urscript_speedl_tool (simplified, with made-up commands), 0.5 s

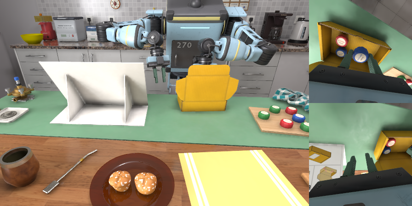R 29 316 901, 12 92 -37, 96 -1 28, 30. L 255 352 895, 3 99 -14, 99 -1 14, 44. Base. Camera 442, 0 44 90, 100 0 0

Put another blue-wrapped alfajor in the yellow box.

right: speedl(in_tool([0.000, 0.000, 0.000, 0.00, 0.00, 0.00]), a=5)
right: rq_move(186)
left: speedl(in_tool([0.006, -0.015, 0.010, 0.00, 0.00, 0.01]), a=5)
left: rq_move(154)
set_base([0.000, 0.000, 0.000])
